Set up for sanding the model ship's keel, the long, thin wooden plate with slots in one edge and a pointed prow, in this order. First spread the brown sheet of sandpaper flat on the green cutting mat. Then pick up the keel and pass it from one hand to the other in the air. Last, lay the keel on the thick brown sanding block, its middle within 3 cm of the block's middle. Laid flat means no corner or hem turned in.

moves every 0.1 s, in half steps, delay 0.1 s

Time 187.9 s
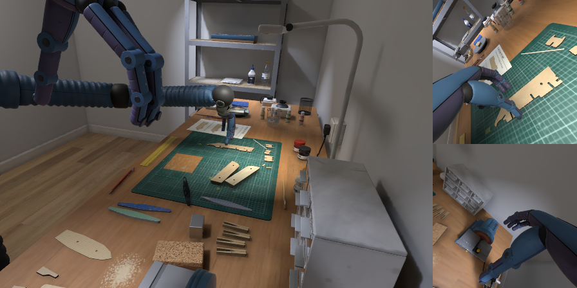C524 R463523325500600500596500473116t515473639i523611642m506611642r489611637e352524262 L515617532500600497476497403057t515495644i524423642m506423642r492469570e391576550

hold
hold
L496498498500502500500
L496502498
L498504500
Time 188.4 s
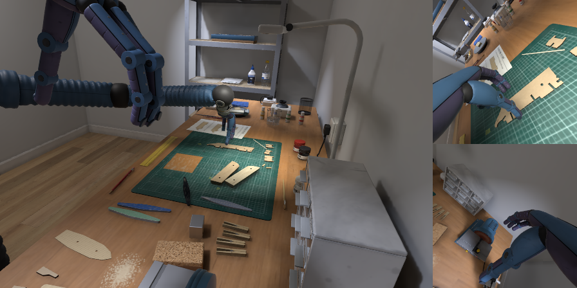C524 R463523325500600500596500473116t515473639i523611642m506611642r489611637e352524262 L515617532500600497476497403057t515495644i524423642m506423642r492469570e391576551

L498506498
L496506498
L496504498
L498504500502502502500
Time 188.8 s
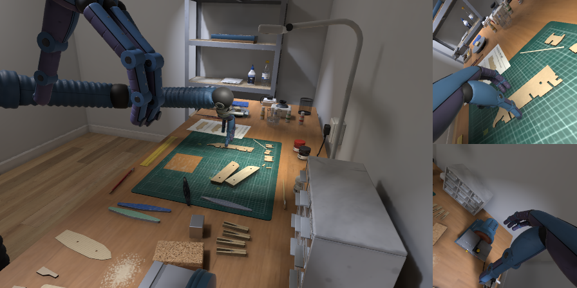C524 R463523325500600500596500473116t515473639i523611642m506611642r489611637e352524262 L514619532500600497475497403057t515495644i524423642m506423642r492469570e390577551

L498506498
L498506498500500500500
L498504500
L498504500
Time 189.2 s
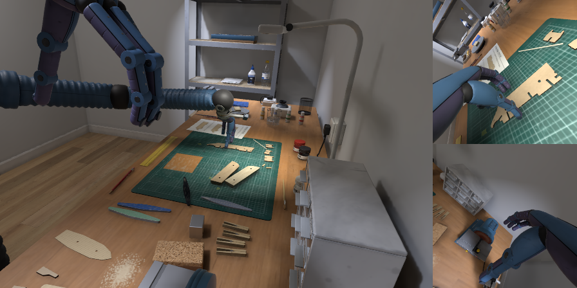C524 R463523325500600500596500473116t515473639i523611642m506611642r489611637e352524262 L514622532499600497475497403057t515495644i524423642m506423642r492469570e391578550

L496504498
L498494498
L498494500
hold
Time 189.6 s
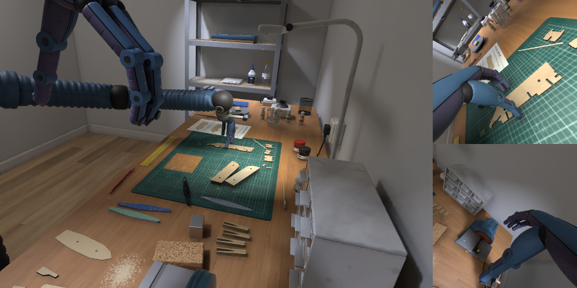C524 R463523325500600500596500473116t515473639i523611642m506611642r489611637e352524262 L514622532499600497475497403057t515495644i524423642m506423642r492469570e390578550

hold
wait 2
Lt500499500i500502500m500502500
L496496498500498498500t500496500i500504500m500504500
Lt500496500i500505500m500504500
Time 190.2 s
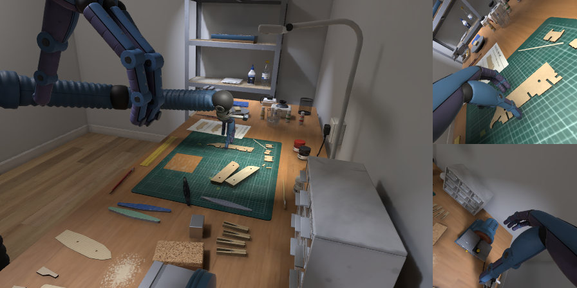C524 R463523325500600500596500473116t515473639i523611642m506611642r489611637e352524262 L514622533499600497475497403056t515494644i524423642m506423642r492469570e390578550

Lt500499500i500501500m500501500
Lt500493501i499504499m500504499r500500499
Lt500486502i499507499m500507499r500500496
L496496500t501476502i499512498m500511497
